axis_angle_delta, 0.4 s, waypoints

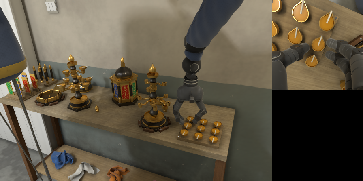R 709 -379 64, -1 0 -100, -53 85 0, 37, tips 0 -30 177, 15 28 178, -15 29 178. Camera -69 -799 643, 65 62 -44, 67 -74 -6

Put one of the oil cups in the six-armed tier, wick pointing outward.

position: 0.0 0.0 -2.4; rotation: -0.04 -0.87 -0.50 0.1; gripper: 3.7; thumb: 0.0 0.0 0.0; index: 0.0 -0.1 0.0; middle: 0.0 0.0 0.0
